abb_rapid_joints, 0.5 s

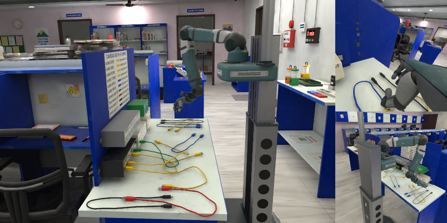R joints 40 73 126 -69 39, 407 -248 87, 49 9 -87, 33 -94 9, 18, tips 16 24 106, 17 70 108, 6 43 74. Torso joints 851. Base. Camera 329 1563 546, 7 -97 -24, -100 -6 -3
MoveAbsJ [40.0,73.0,125.9,-69.2,39.2], vmax, fine, tool0;
g_MoveTo 17.7;
Set_thumb [16.5,24.0,106.0];
Set_index [16.9,70.2,107.8];
Set_middle [6.5,43.1,73.8];
Set_torso [850.9];
Set_base [0.0,0.0,0.0];

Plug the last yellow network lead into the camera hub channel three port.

MoveAbsJ [45.5,81.8,114.5,-66.1,50.5], vmax, fine, tool0;
g_MoveTo 17.4;
Set_thumb [16.4,23.8,106.0];
Set_index [16.4,69.6,107.7];
Set_middle [6.5,43.1,73.9];
